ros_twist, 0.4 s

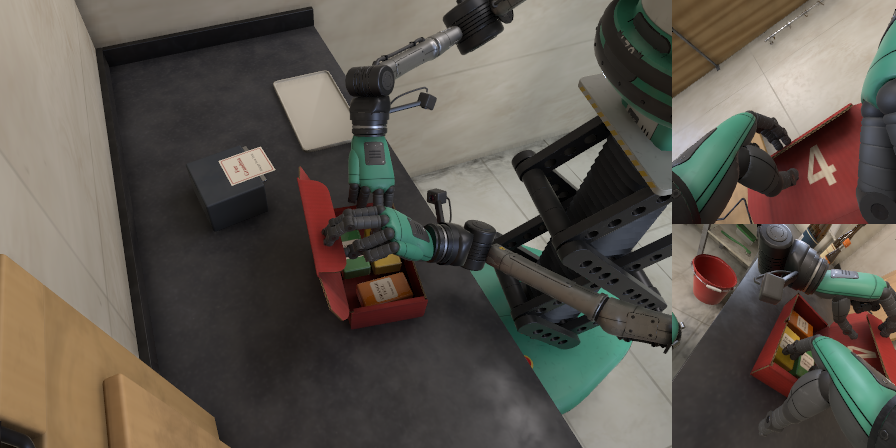R 481 4 41, 11 2 -99, -1 100 2, 96, tips 15 -9 124, 24 103 125, 7 103 125, -10 40 66, -21 39 59. L 566 144 137, 95 4 -30, -30 -2 -95, 34, tips 15 -25 125, 24 -73 124, 6 -74 125, -10 -40 63, -21 -39 58. Base. Camera 631 572 743, -9 -61 -79, -99 15 0

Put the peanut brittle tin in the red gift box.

right_twist: {linear: {x: 0.000, y: 0.000, z: 0.000}, angular: {x: 0.00, y: 0.00, z: 0.00}}
right_gripper: {position: 0.096}
right_thumb: {thumb_x: 0.000, thumb_y: 0.000, thumb_z: 0.000}
right_index: {index_x: 0.000, index_y: 0.000, index_z: 0.000}
right_middle: {middle_x: 0.000, middle_y: 0.000, middle_z: 0.000}
right_ring: {ring_x: 0.000, ring_y: 0.000, ring_z: 0.000}
right_little: {little_x: 0.000, little_y: 0.000, little_z: 0.000}
left_twist: {linear: {x: -0.062, y: -0.003, z: 0.044}, angular: {x: -0.02, y: 0.25, z: 0.00}}
left_gripper: {position: 0.061}
left_thumb: {thumb_x: 0.000, thumb_y: 0.032, thumb_z: 0.000}
left_index: {index_x: -0.010, index_y: -0.039, index_z: -0.001}
left_middle: {middle_x: -0.002, middle_y: -0.035, middle_z: -0.002}
left_ring: {ring_x: 0.000, ring_y: 0.000, ring_z: 0.003}
left_little: {little_x: -0.001, little_y: 0.001, little_z: 0.003}
cmd_vel: {linear: {x: 0.000, y: 0.000}, angular: {z: -0.002}}
